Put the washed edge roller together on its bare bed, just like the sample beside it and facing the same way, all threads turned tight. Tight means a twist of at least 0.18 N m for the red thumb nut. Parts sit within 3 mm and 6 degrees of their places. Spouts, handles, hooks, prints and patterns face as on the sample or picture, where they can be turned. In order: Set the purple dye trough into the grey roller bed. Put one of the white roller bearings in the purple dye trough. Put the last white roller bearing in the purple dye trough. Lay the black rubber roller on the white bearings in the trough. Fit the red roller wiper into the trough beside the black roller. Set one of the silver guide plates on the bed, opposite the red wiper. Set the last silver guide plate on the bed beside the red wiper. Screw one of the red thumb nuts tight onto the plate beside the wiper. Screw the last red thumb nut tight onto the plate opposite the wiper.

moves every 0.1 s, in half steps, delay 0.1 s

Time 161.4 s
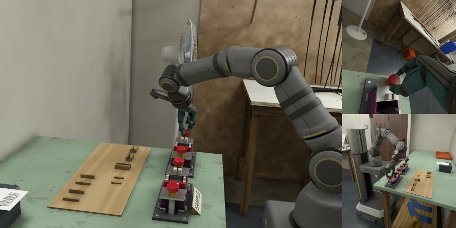C517 R522594527499600499574501568012t510521604i513555605m505538553e564528460

R496498499501614498500
R497498501501580498500
R499498502499546497500i501486495
hold
hold
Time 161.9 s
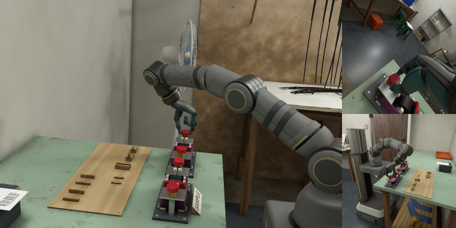C517 R521594526500600500600500503012t511523604i513557605m505538552e554548471

R501498503500502500500
hold
hold
hold
R499500502
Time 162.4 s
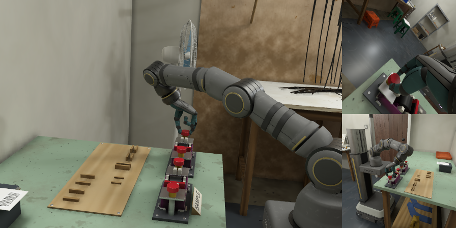C517 R521594526500600500600500499012t512523604i512556605m505538552e553550472

hold
hold
hold
R501498503500488500500t505512496i502489497
R499498504500474500500t502505499i501496499
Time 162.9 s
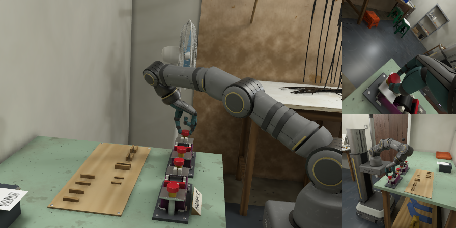C517 R521594526500600500600500500012t513523604i512557605m505538552e553549471

R499496504500450500500t500499500i500501500
R499496504501426498500i500501500
R499498504501396498500t500498500i500501500
R500498500501374498500t500498500i500502500
R499498497500358500500t500494500i500505500m500500501
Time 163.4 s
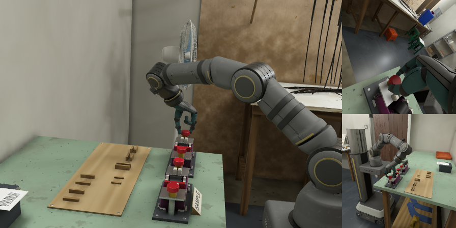C517 R521594528500600500586500550016t513520604i512559605m505538552e559533462

R499498497500352500500t500494500m500499505
R498500496500350500500t500495500m500500506
R498500496500350500500t500498500m500500505
R498500496500356500500m500500505
R498500496500362500500t500501500m500499504
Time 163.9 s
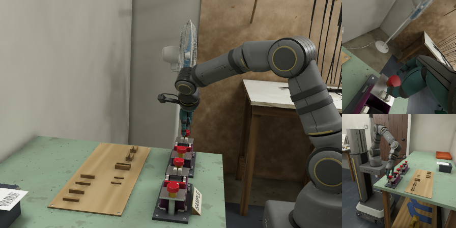C517 R521594527500600499503501600024t513514604i512563605m505537559e577517453

R499500497502372501500
R500498500502382501500m500500502
R499498504503390502500
R498498506502388501500e560512565
R497496505501384503500
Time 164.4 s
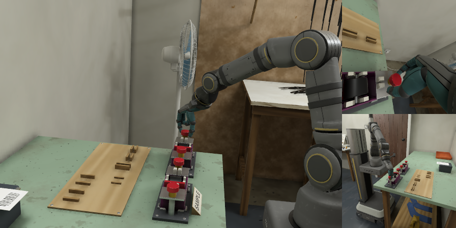C517 R522595526502600499428502569022t513515604i512563605m505537562e589515457

R495494504499374504500
R494492501498364506500
R496492502495356507500
R498492503497352505500
R501496503495350504500
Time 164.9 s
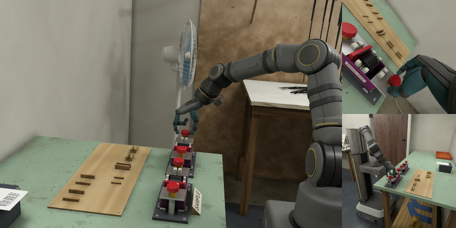C517 R521594527502600501401502484022t513515604i512563605m505537562e597527478

R502498501496350502500
R502502501497362501500
R503504499498384499500
R501504498498416499500
R502502497498450499500
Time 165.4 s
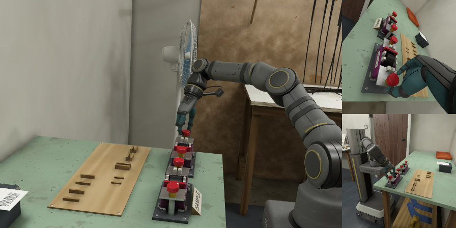C517 R521594527500600500450500413022t513515604i512563605m505537562e581549491

hold
R501500498
hold
hold
hold
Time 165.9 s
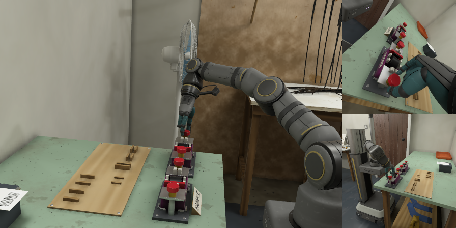C517 R521594527500600500460500409022t513515604i512563605m505537562e578552492

R498500499500504500500t500503500i501498500
R498500499500508500500t500508500i501492500
R500498500500520500500t500512500i501489500
R500498500500534500500t500503500i500498500
R500498500500558500500t500507498i500495498m500500498
R498498499500582500500t501512496i501489496m500500497
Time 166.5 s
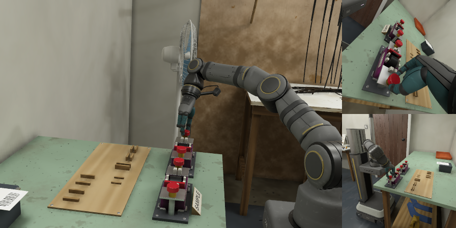C517 R521594527500600500449500414014t512521605i513558605m505537562e583547491

R500498500500610500500t502515496i502486496
R501498498500628500500t503515496i502486497m500500497
R501500498500640500500t503511498i501492499m500500497e564392413
R501500498500644500500t503513497i501491498
R501500498500646500500t504515496i501490497m500500497
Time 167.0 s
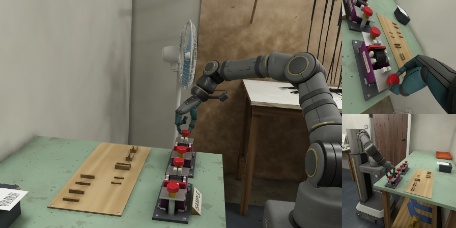C517 R521594527501600500403501476012t511522604i514555605m505537558e597527479

R499502497502644501500t504517495i501488496
R499502497502634501500m500500498
R499500497502624501500m500500498
R497500498502614501500t505515496i502487496
R495498497502610501500
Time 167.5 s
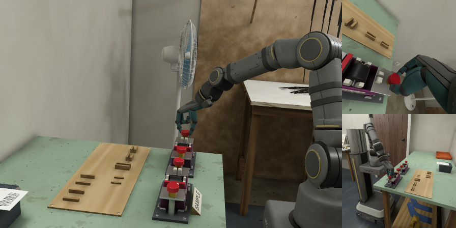C517 R522594527501600498423502564011t511523604i513556605m505537554e590516458

R494498498502608501500m500501499
R494498498503616499500
R494498501504626498500
R494498501507638497500
R494498501507644497500e410548521
